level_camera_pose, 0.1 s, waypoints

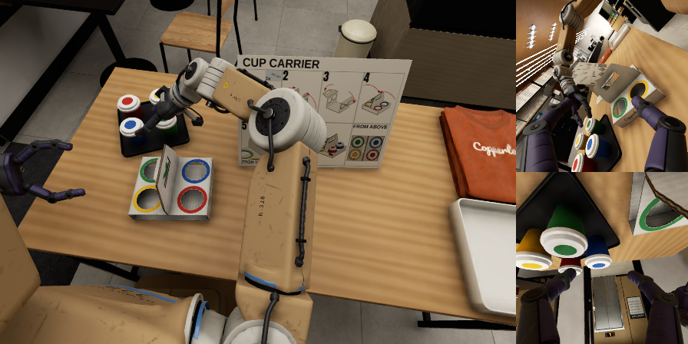R -275 558 469, -74 67 8, -22 -13 -97, 78, tips 0 -47 146, 0 47 146. L -386 510 284, 97 13 19, 1 80 -60, 89, tips 0 53 146, 0 -52 146. Base. Camera 678, 3 87 49, 100 -3 0
R431640367426567508478487403078t500500500i500500500 L404627321597513519501580440089t500500500i500500500 B500500500

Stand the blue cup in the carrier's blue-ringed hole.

R427642369429569512483501401078 L402627321597514519501580440089i500501500
